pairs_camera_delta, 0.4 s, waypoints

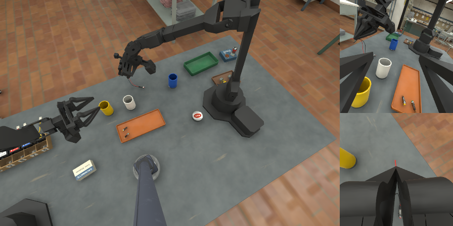R -226 -181 694, -60 36 71, 2 -88 47, 0. L -277 -31 552, 79 -48 39, 61 56 -56, 66. Camera 648, 0 -45 -89

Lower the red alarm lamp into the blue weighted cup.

R: position x=+99 y=-52 z=-82 rotation rx=+0.9 ry=+1.3 rz=+2.4 | L: position x=+0 y=+0 z=+0
